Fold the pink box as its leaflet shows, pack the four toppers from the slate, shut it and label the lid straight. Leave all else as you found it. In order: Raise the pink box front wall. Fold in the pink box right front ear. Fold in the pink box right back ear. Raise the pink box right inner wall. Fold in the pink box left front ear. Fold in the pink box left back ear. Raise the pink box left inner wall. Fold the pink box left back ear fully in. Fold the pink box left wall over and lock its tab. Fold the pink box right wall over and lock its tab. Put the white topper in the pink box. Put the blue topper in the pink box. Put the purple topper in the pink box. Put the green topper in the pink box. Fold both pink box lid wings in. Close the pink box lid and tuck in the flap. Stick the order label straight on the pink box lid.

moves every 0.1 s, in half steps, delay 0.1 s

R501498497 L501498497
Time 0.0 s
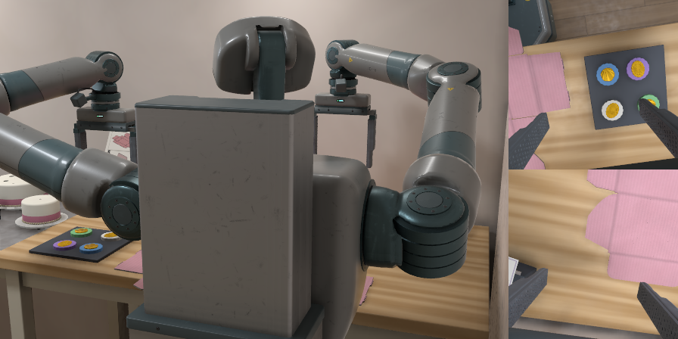C513 R555586631500600500406500535128e599532559 L417591605500600499406500535128e356542548

hold
L501498497
L501500497501498497500
hold
L502504495500496496500
L504506494500496496500e492516496
L507510495502494493500e492520496
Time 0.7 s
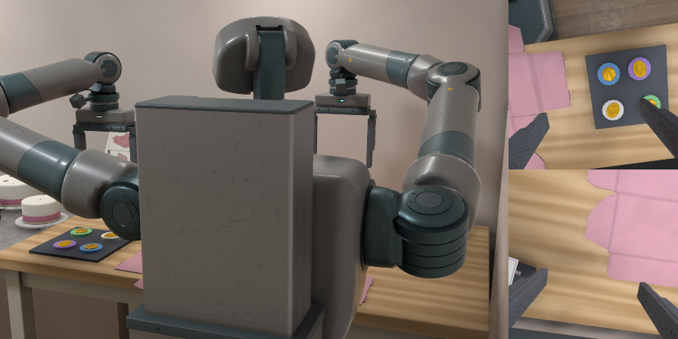C513 R554586631500600500406500535128e599532559 L417592605502600500406502534128e356544548

L507510495501494491500e490528497
L509512497502492489500e491534499
L511514496501492487500e492540501
L516514496501492487500
L520516497501492487500
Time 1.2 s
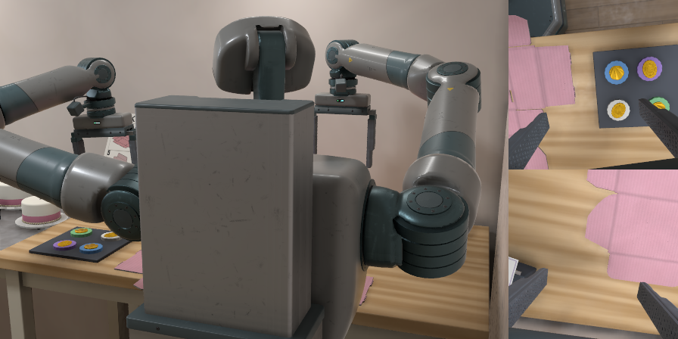C513 R554586631500600500406500535128e599532559 L418594605510600501405509529128e354551547

L525516497501492485500e495550508
L529518498501492485500e498548511
L533516498500492483500e498550511
L538516499499494485500e503554518
L540514500499494485500e505556526
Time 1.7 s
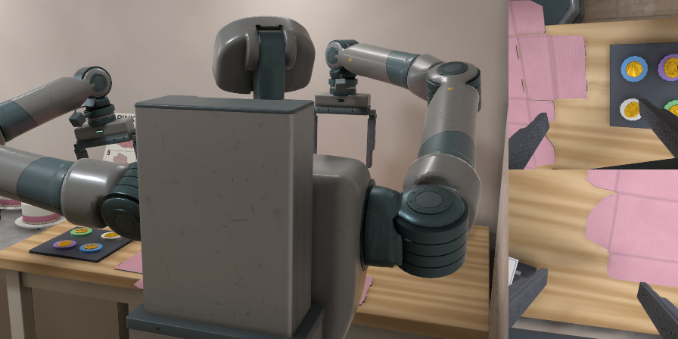C513 R554586631500600500406500535128e599532559 L424598605521598503405520523128e352561549

L542514499497494486500e508558527
Re493502505 L542512499497494486500e511552530
L542510499496496489500e512548532
L540508498495496491500e516542537
L540506498493496492500e519536540
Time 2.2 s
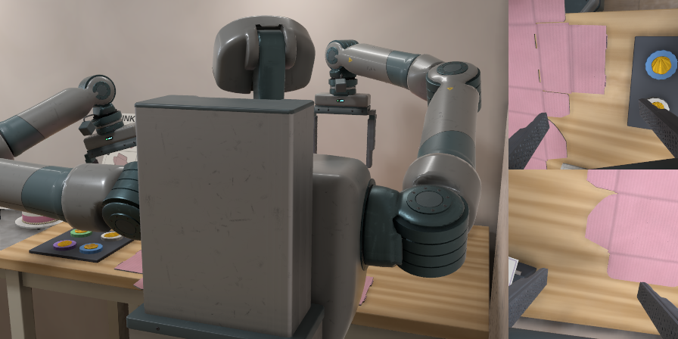C513 R554586631500600500406500535128e599532559 L433601606530595501406529519128e354572554

L538504499492496495500e518528538
L535502497492496496500e520522537
L533500498494496500500e520516537
L531500497493496503500e520512537
L531498497493498503500e526504541
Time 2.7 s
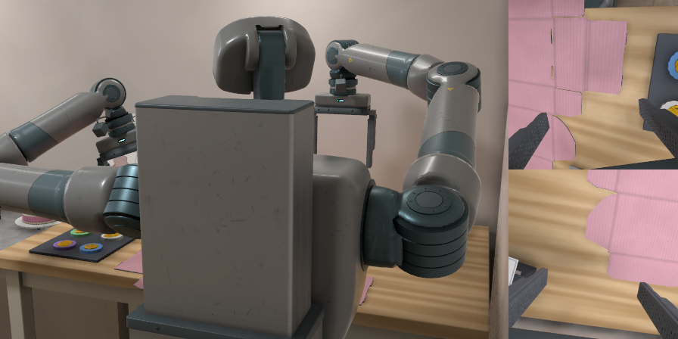C513 R554586631500600500406500535128e599532559 L440603606532595497406533514128e358578562

L532496499493498503500e523502538
L532494499493498505500e526500541
L529492498496498506500e531494542
L529490498496498508500e528488541
L527488498496498508500e527482537
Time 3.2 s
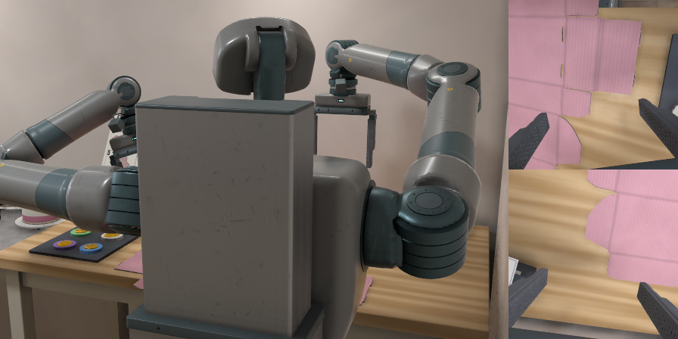C513 R554586631500600500406500535128e599532559 L447602606529595493405530511128e363578570

L525488499497498510500e527478537
Re495502504 L523484500497498510500e528474534
L521484499498496511500e528472530
L519482499500496511500e528470530
L516482498500496513500e525468527
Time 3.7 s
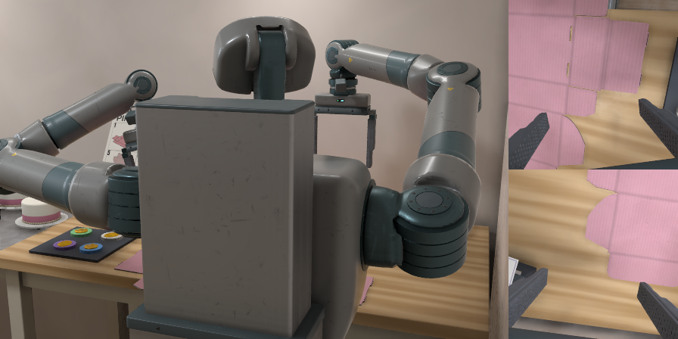C513 R555586631500600500406500535128e599532559 L452600606522597491403523508128e369573577

L515480499500496513500e524466525
L513480500502496512500e523464521
L511480500502496512500e522464519
L506480500502494512500e521462516
L504482499502494512500e520464514
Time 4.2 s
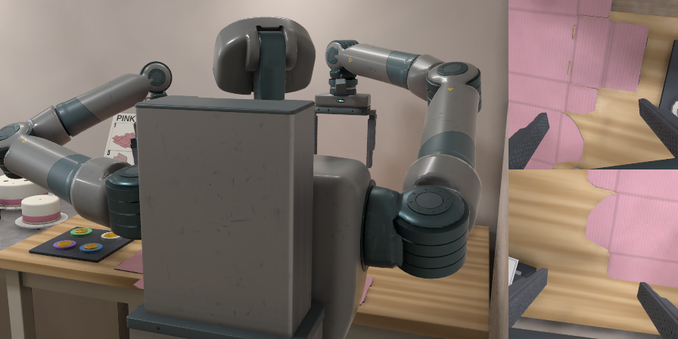C513 R555586631500600500406500535128e599532559 L454596607514599492401514505128e373565582

L504482499504494511500e517466511
L502482499504496511500e514470510
L502482499503496509500e516470509
L500484500503496509500e513470506
L500484500503494507500e510476505
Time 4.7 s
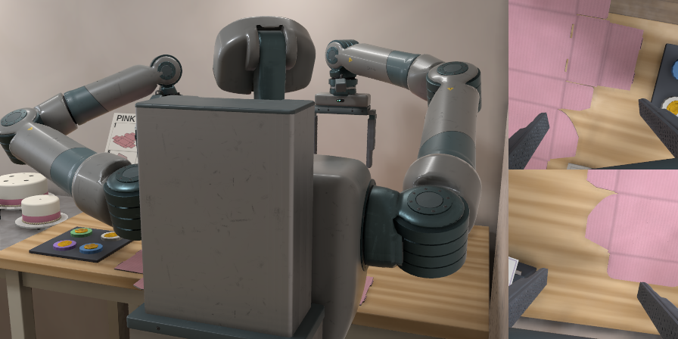C513 R555586631500600500406500535128e599532559 L455593607506600494400506502128e377558584

L499486498503496507500e510478505
L499488498502496506500e510484505
L499490498502498506500e508486504
L499492498501498504500e507486502
L501492497e505492502
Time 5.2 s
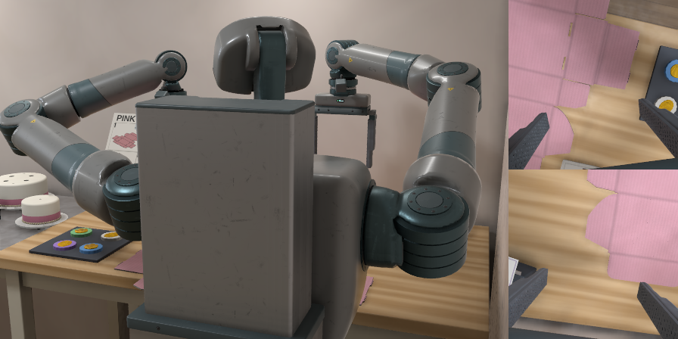C513 R555586631500600500406500535128e599532559 L454591607501600496400501499128e378553585

L501494497501498502500
hold
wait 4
L502496495
hold
hold
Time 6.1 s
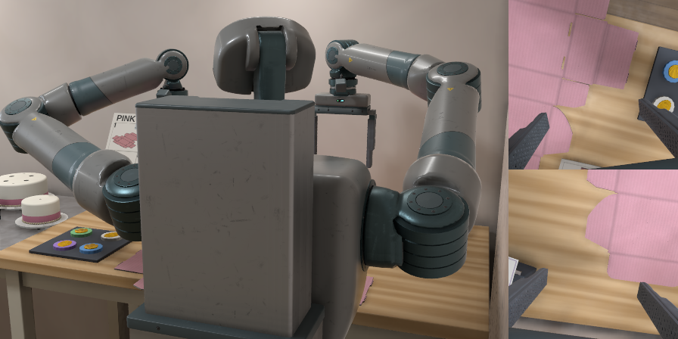C513 R554586631500600500406500535128e599532559 L454590607500600496400500498128e379552585

hold
hold
B499507498
B498521494
B497537490
B496548487
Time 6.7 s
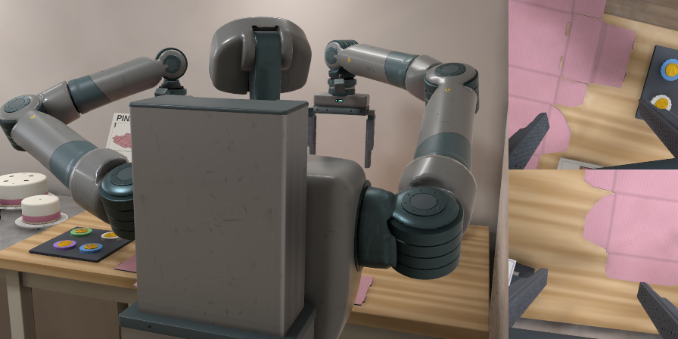C513 R552586631499600500407500536128e596532559 L452589609499600497400499499128e376552587

B496554486
B496554486
B496549487
B497538489
B498523493
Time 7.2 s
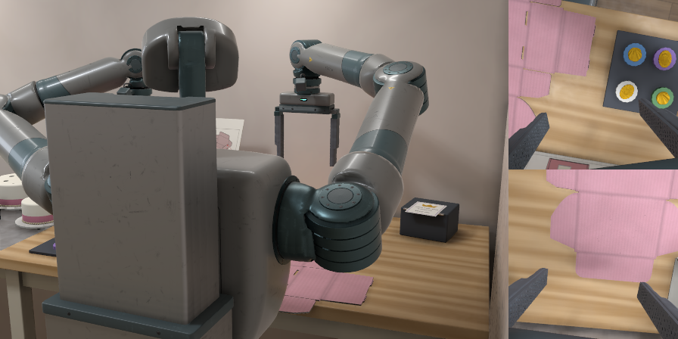C513 R532586637500600500409501541128e574532562 L431590619500600496400500504128e356552601

B499509497
B496506496
B489513490
B481524482
B474534476
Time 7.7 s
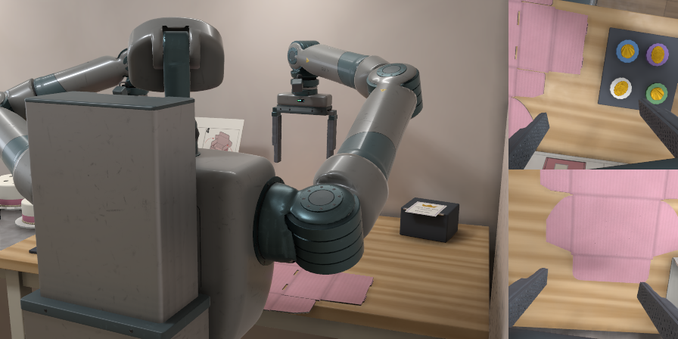C513 R531586635499600500410500543128e568532561 L429590620499600496400499507128e351552605

B469542470
B466547466
B463551463
B461553461
B461554460
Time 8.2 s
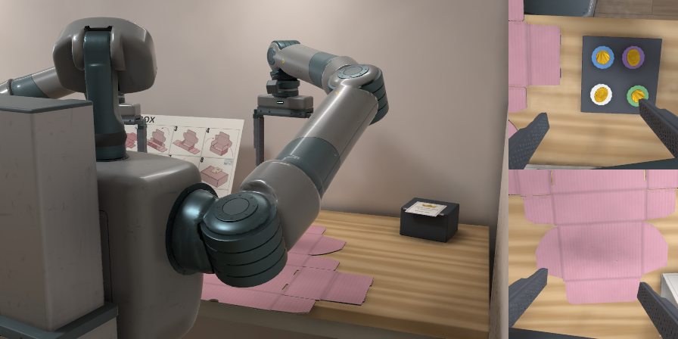C513 R518586621500600500416500554128e549532544 L415590619499600496402500519128e338552612

B462552461
L501498497 B464549464
B467544467
B472538472
B477531477
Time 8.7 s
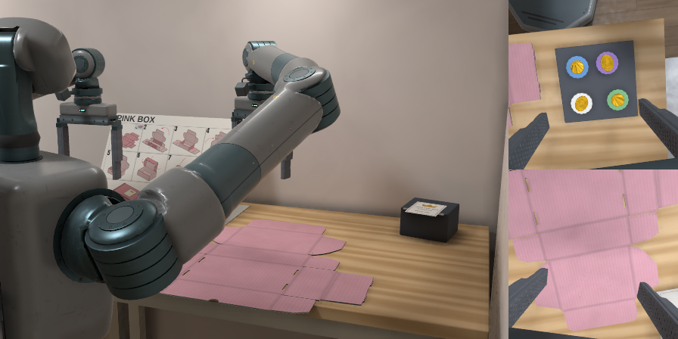C513 R504586607500600500424500565128e524532526 L401590619499600497405500532128e324552623

B483522484
B490513490
hold
hold
hold
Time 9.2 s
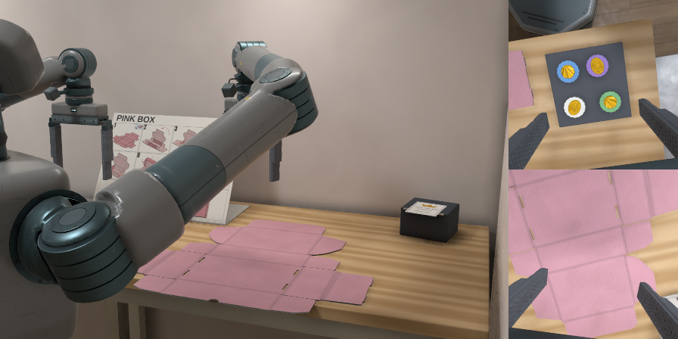C513 R499586603500600500427500568128e513532520 L397590619499600497407500536128e320552628

hold
hold
hold
hold
hold
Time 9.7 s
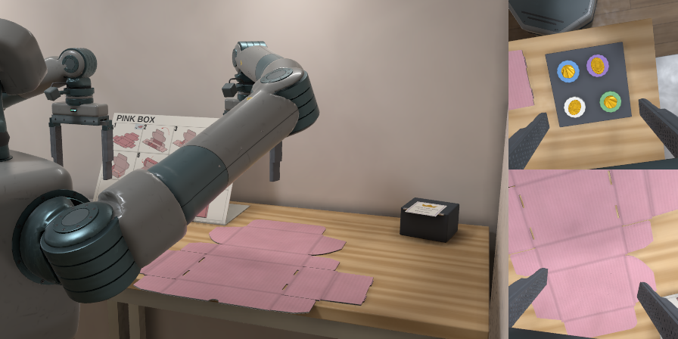C513 R499586603500600500426500568128e513532520 L397590619499600497407500536128e319552627

hold
R499494496 L499494496
R499486496e498492505 L499486496e503490501
R499476496e498482505 L499476498e503480501
R499466498e498470505 L501466497e503468501
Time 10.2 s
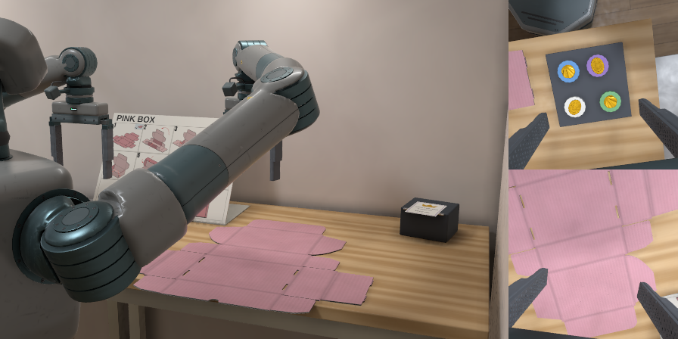C513 R499585603500600500427500568128e513532520 L397589619499600497407500536128e319551627

R501456497e498460505 L501456497e503458501
R501446497e496452506 L501446497e503448501
R499436496e493446505 L499436496e504444500
R499434496e493446505 L499432496e504444500
R499438496e494448507 L499436496e504446500
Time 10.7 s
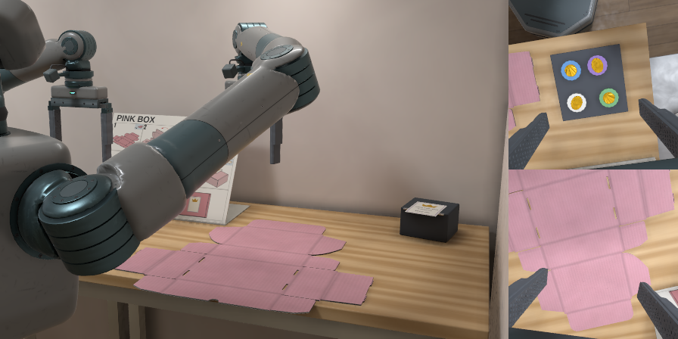C513 R499574603500600500427500568128e513522520 L397578619499600497407500536128e320542627

R500444496e496450506 L501442497e503448501
R500446496e496452506 L501446497e503450501
R501448497e498454505 L501448497e503452501
R501446497e498452505 L501446497e503450501
R499444496e498450505 L500444496e503448501
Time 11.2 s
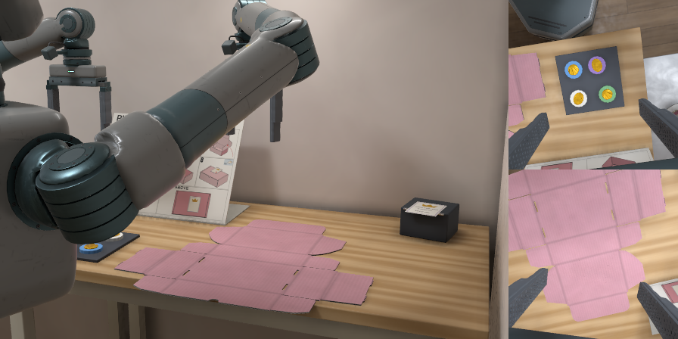C513 R499562603500600500427500568128e513511520 L397566619499600497407500536128e320531627

R499446496e498450505 L499446496e503448501
R499444496e498450505 L499444496e503448501
R500444496e498450505 L499442498e503446501
R500444496e498450505 L501444497e503446501
R500444496e496450506 L501444497e503446501
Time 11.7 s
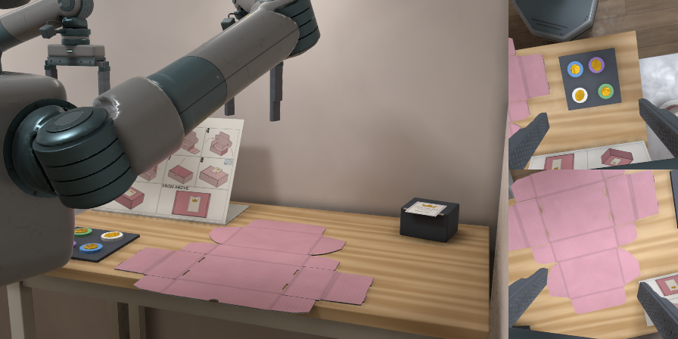C513 R499551603500600500427500568128e513499520 L397555619499600497407500536128e320519627

R500446496e496452506 L500446496e503450501
R501450497e496454506 L500448496e503452501
R499448498e496454506 L500448496e503452501
R499448498e496452506 L501446497e503450501
R499446496e496452506 L499446498e503450501
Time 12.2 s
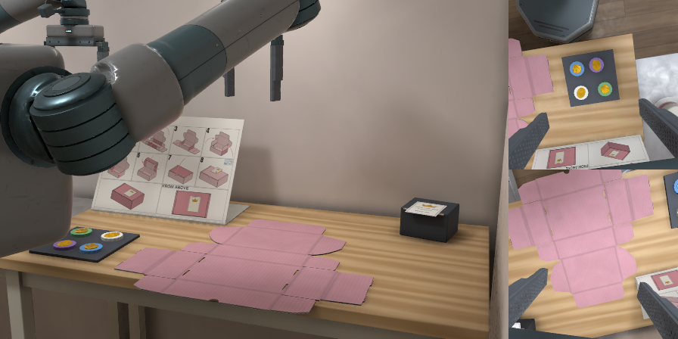C513 R499540603500600500427500568128e513488520 L398544619499600497407500536128e320508627

R500448496e498454505 L499446496e503450501
R500446496e498452505 L499446496e503450501
R500444496e498450505 L500444496e503448501
R500446496e498450505 L501446497e503448501
R500444496e496450506 L500446496e503448501
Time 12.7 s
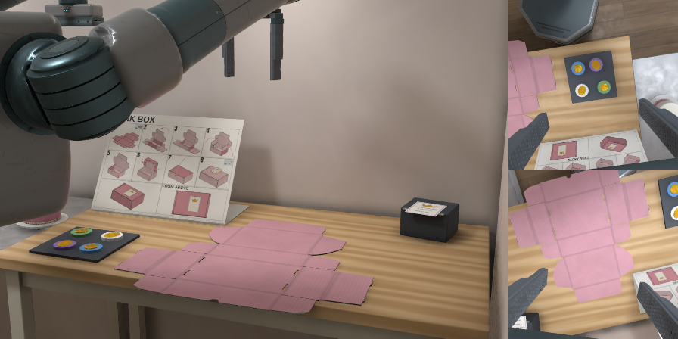C513 R499529603500600500427500568128e513477520 L397532619499600497407500536128e320497627

R499448496e496452506 L500448496e503450501
R499454496e498456507 L500454496e501452502
R499464496e500464506 L499462496e501460502
R500476496e500476506 L499474498e501472502
hold
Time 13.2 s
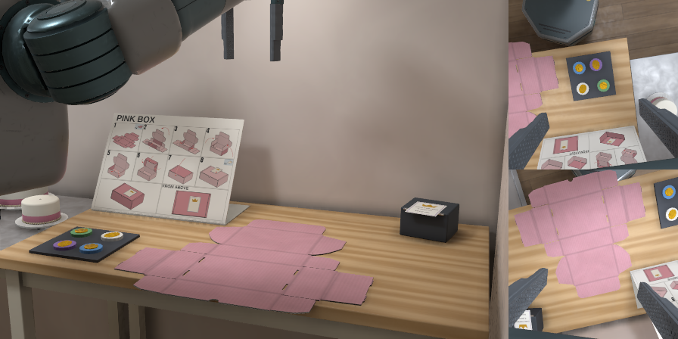C513 R499519603500600500427500568128e513466520 L397523619499600497407500536128e319486627

hold
hold
L500496496
hold
hold
R498500494500504506460
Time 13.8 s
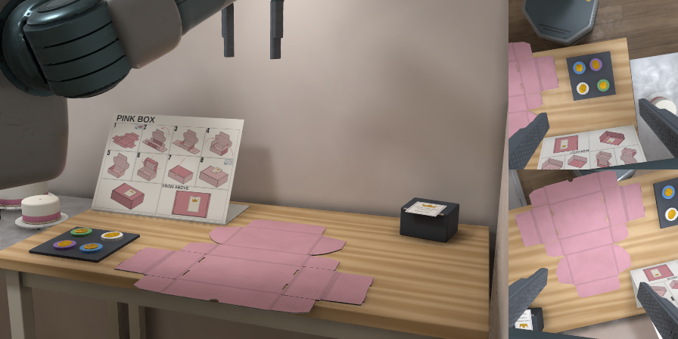C513 R499518603500600500427500568128e513465520 L397522619499600497407500536128e319484627

R488520485498522535460
R476542477496544570460 L504502494500500500460
R474554471493560595460 L529522485498500501460
R476552470489566607460 L557546475494500502460
R477546472488566611460 L577562467493500503478
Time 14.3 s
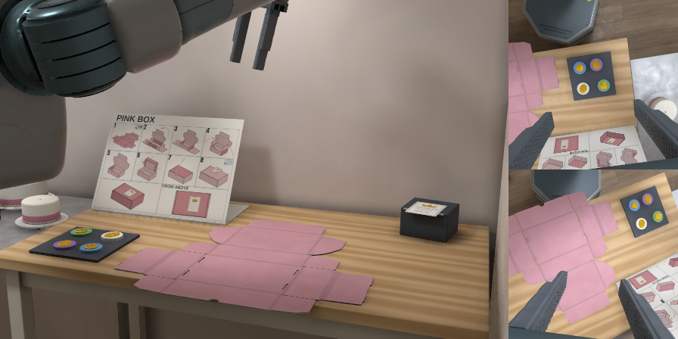C513 R496524601470595501444482581059e523475516 L398523619499600496407500536098e320484628

R476540477487564614460 L583570465491500503500
R478536481489564613480e577680392 L581570465493500503500
R483534483488566611500e563686376 L580570464493500503500
R490534485487572609500e549686356 L580570464493500503500
R496536484482576607500 L582572463491500503500
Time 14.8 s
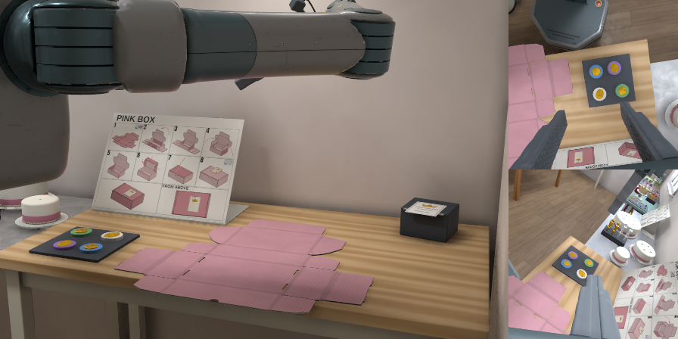C513 R491533597414546524511471595000e541510496 L415538613496599490407500536076e336487633

R503542484476580601500 L583572465492500501500
R504548483467580595500 L583572465492498501500e589526510
R506554481458580588500 L581570465492498501500
R507558478452578582500 L579568466493500503500
R512564474445576576500 L577568467493500503500
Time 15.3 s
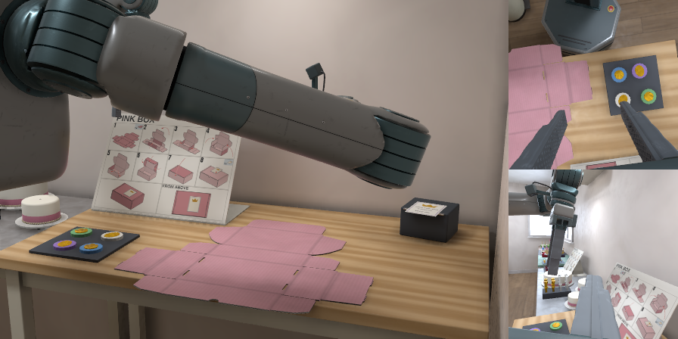C513 R491543594428495569568518571000e545544462 L433554605493598484407500536076e355493636

R514572469437572572500 L577568467492500501500
R515580465430568569500 L578568469492500501500
R514588456425564567500e508476476 L580570468492500501500
R508596448419558562500e516460498 L580572468493500503500
R504604437413554558500e521450522 L581572465493498503500
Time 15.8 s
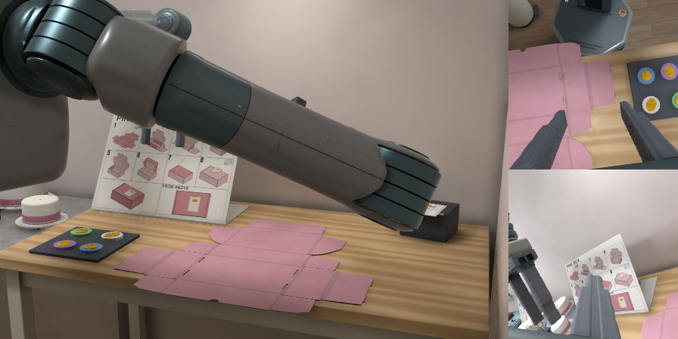C513 R494558588475509596564576510000e543550445 L450569599491597477407500536076e374501635

R497608424409548553500e522442541 L581572465494498500500
R491608412407546548500 L579574466494500500500
R485604397407544543500 L574578468494500500500
R481600386408544539500 L571580467494500500500
R479598375411544531500 L567584469
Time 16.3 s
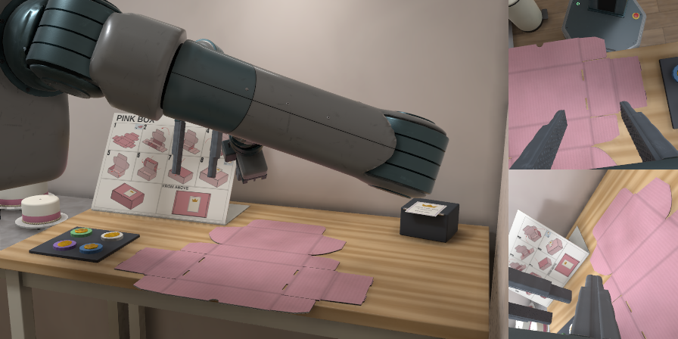C513 R494581572494562578522577440000e547540451 L468585592489595472407499535076e393512630

R477598370415544525500 L565586467497500499500e571554461
R477600363422544519500 L561590469e570550459
R474604360426544513500 L558590468e569552455
R470608357432544506500 L555594469
R469606360436542500500 L553592470
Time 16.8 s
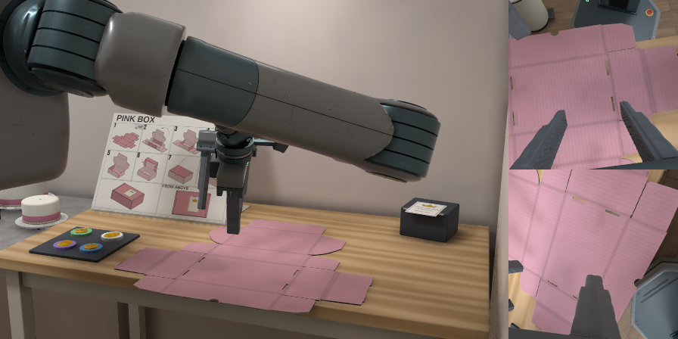C513 R489603544497595530485529406000e547539460 L482604585488594469406500535076e408523622

R475578394454532498500 L537570478
R484542440474518499500 L519538487
hold
hold
hold
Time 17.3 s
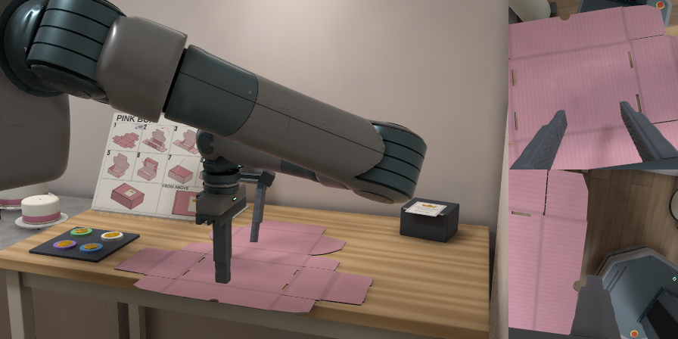C513 R485617524500600501465501406000e544546463 L490617581488595470406500535076e416531616

hold
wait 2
R496498501 L498496501
L496496501
hold
L496498501
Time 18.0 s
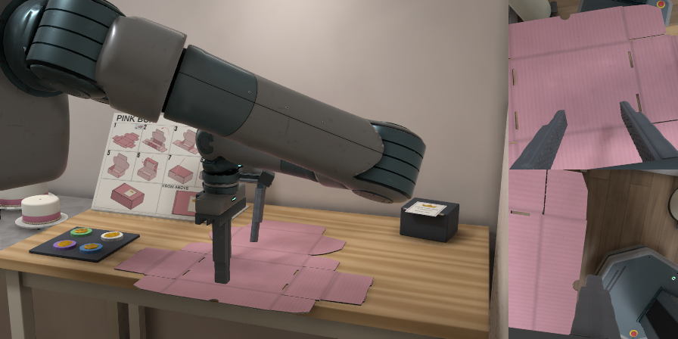C513 R485617525500600500465500406000e543546463 L490617581489595470406500535076e416531616

R497498499
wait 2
R502532499499500498500 L500532494
R506564498 L502564489
R506580500 L501576485
R505570502 L500562487
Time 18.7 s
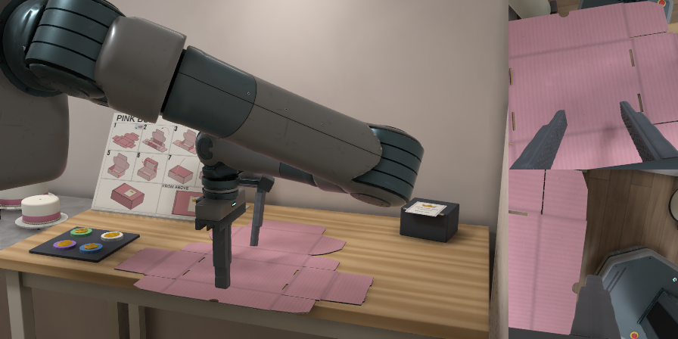C513 R485622525500600500465500406000e543549463 L490622581489595469406500535076e416534614

R502546506 L497542491
R501526508 L495532493
R503508514 L494522496
R504502516 L496522495e509510490
R506500515
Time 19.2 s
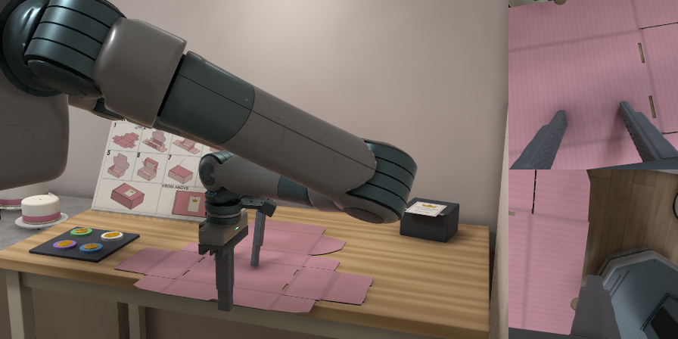C513 R486632526500600500465500406000e541553462 L490630579489595470406500535076e417540612

R504498511
R502494506
R502490506
R502482506
R503474507e507482508
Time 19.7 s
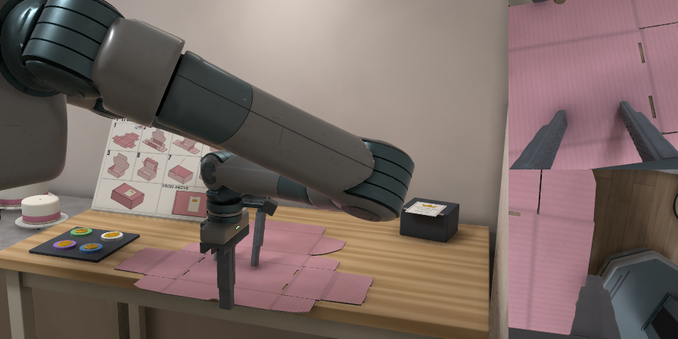C513 R487632527500600500465500406000e540553463 L490630579489595470406500535076e418539611

R503466509e511474511
R506460515e509474514
R508454521
R510448528
R514446537
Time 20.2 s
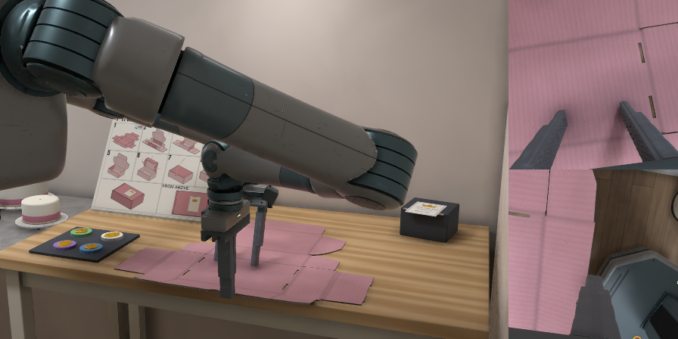C513 R487626529500600499465499406000e542549465 L490630579489595470406500535076e418539611

R517450547
R521456556 L494522496498500501500
R524466566
R527480571507500497500
R527494573515500494500
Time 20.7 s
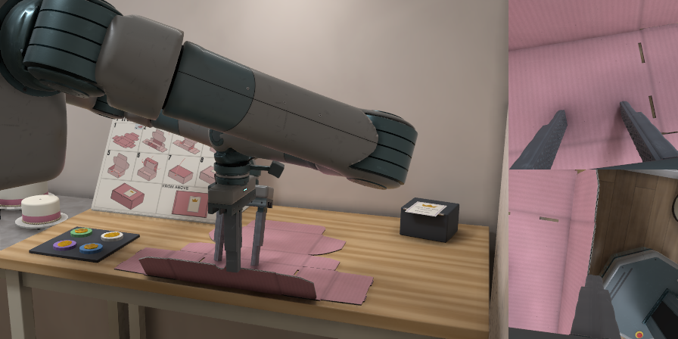C513 R490615537500600499465499406000e543543472 L490630579489595470406500535076e418539611

R526510569522500492500
R524520566530502489500
R522534558534502487500
R520542552534500487500
R515546541532500488500
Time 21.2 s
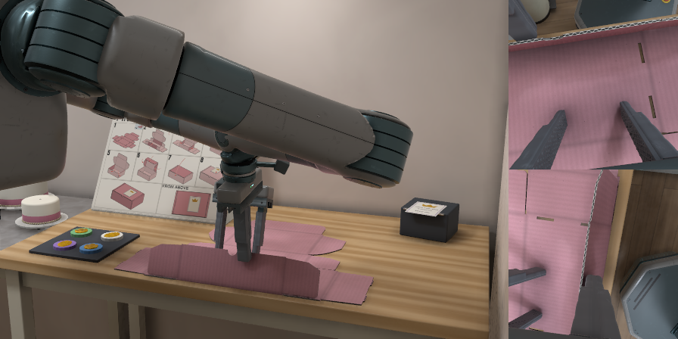C513 R496617551505599514465515407000e542545473 L490630579489595470406500535076e418539611

R511546530527500488500
R508544521520500490500
R506544517
R507546514
R506546511
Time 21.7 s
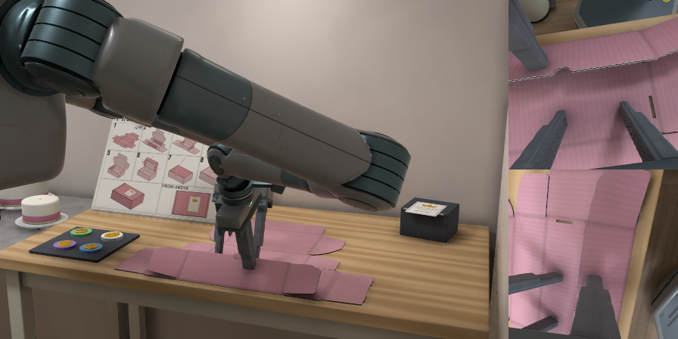C513 R498623557513594533467535412000e540551468 L490630579489595470406500535076e418539611

R505544509
hold
R504538505496500501500
hold
hold
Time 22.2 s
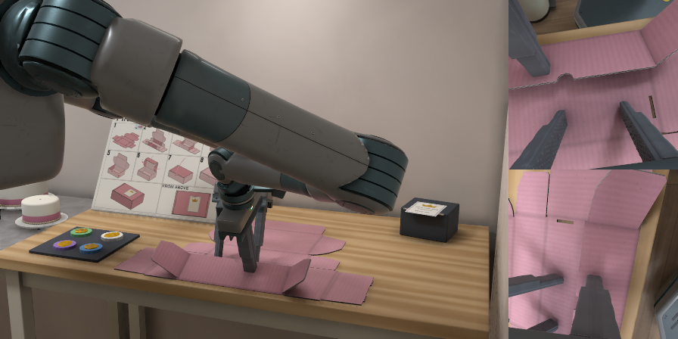C513 R498625558513593534467536413000e540553468 L490630579489595470406500535076e418539611

L494522496
hold
hold
hold
R494496485493500503500
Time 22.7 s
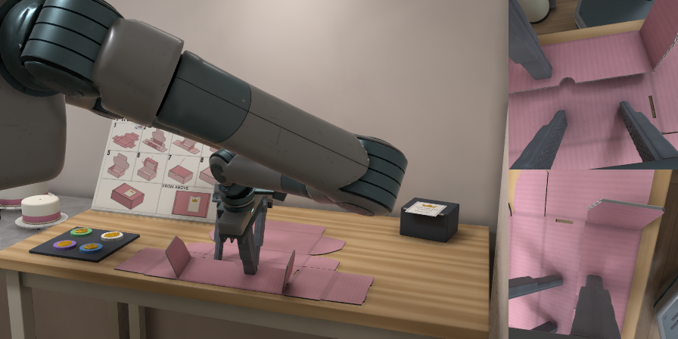C513 R498627559512594533467535412000e539553469 L490630579489595470406500535076e418539611

R489472470487500505500
R479456444481500507500
R473444427478500508500
R470444419474500510500e519456499
R475446428472498510500
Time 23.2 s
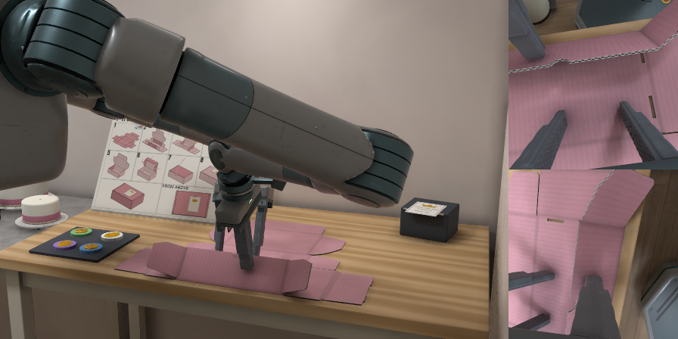C513 R496621552509596525466527410000e542549468 L490630579489595469406500535076e418539611

R497438456466500513500
R519436487463500514540
R534470506470500511540
R538520511483500506532
R526556507
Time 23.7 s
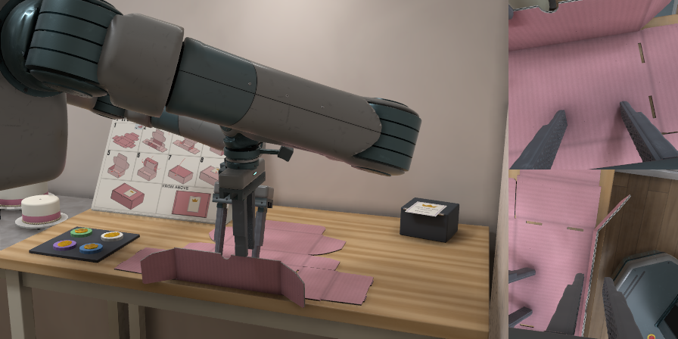C513 R496609544501600503465503406040e544539473 L490630579489595470406500535076e418539611

R514562503498500501460 L494518496
R504544500500500500460 L498494501
R500522500499500498464 L498472505
L500466506
R499506496
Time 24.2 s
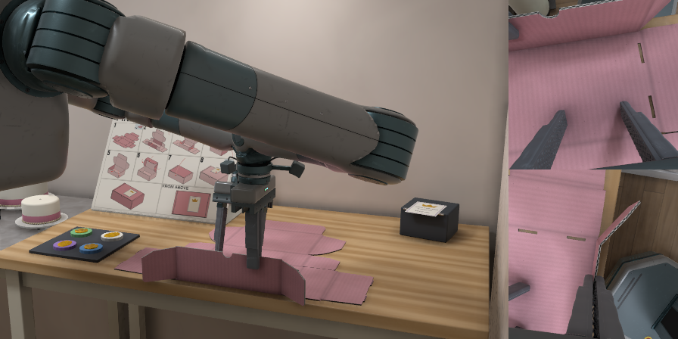C513 R500618545500600500465500406003e543542472 L490629579488595469406500535076e417539612

R506506498499502498500 L510488503500502500500
R517506500499506498500 L522496502500504500500
R535506502499510498500 L547498506500510500500
R551506505500516500500 L566500510500514500500
R560506505501518502500 L579500511500516500500
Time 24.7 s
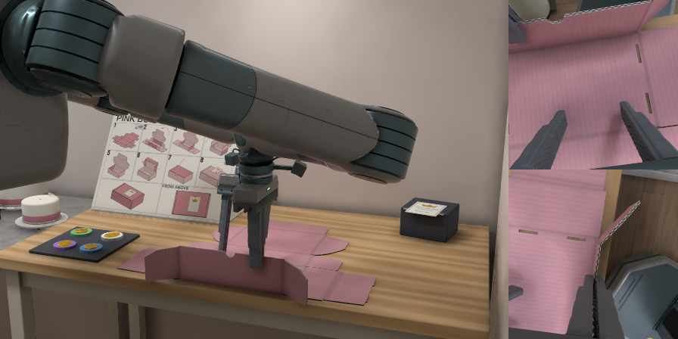C513 R502618545501600500463500407003e543542472 L493626581488594470407500537076e421537610

R560504505501518502500 L579500511502516499500
R551504505502514499500 L566500510502514499500
R537504503502510499500 L547500506502510499500
L524512502502506499500
R508504499500504500527 L505526496
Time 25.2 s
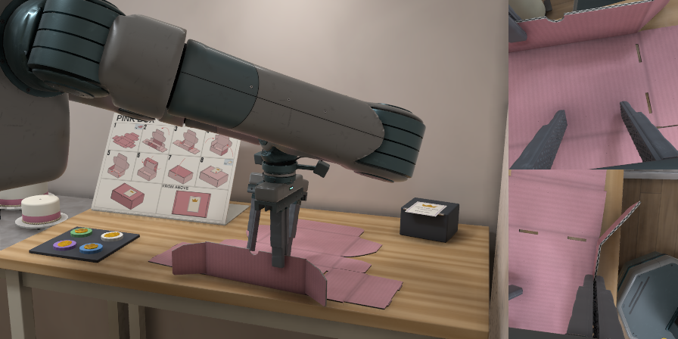C513 R513618547501600500453500412002e545540469 L509626583484594471412500547076e438538593

L495532493
R498498501 L493532494
R496474501 L493522494
R496454501 L492524495
R500458500
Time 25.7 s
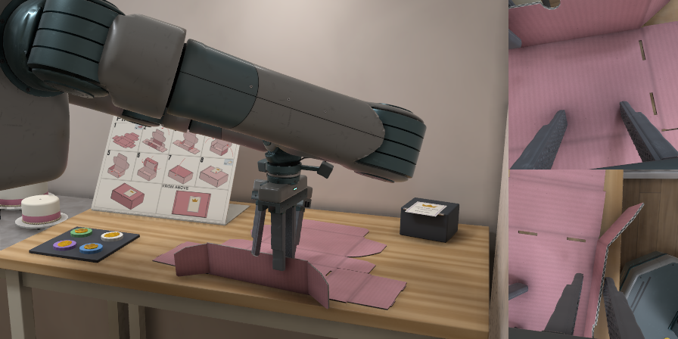C513 R514618547500600500452500412029e545540469 L510630583485595471412500548076e440540588

L492524495
hold
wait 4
R501500502
hold
hold
